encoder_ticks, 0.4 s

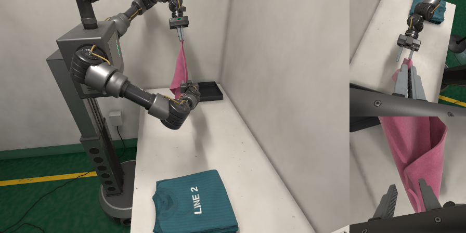R joints 60 20 -92 85 -1 20 59, 523 118 321, 3 100 -9, -100 3 0, 41. L joints 121 48 -96 111 -60 33 -97, 500 186 576, 9 -57 -82, -99 -9 -5, 4. Torso joints 926. Base. Camera 331 -945 875, 8 79 -61, 99 -12 -3
2734,2273,998,3020,2032,2278,2722,41,3430,2599,954,3309,1360,2422,944,4,926,0,0,2048

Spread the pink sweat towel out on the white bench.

2734,2272,998,3019,2032,2278,2722,1,3430,2599,954,3308,1360,2423,943,0,926,0,0,2048
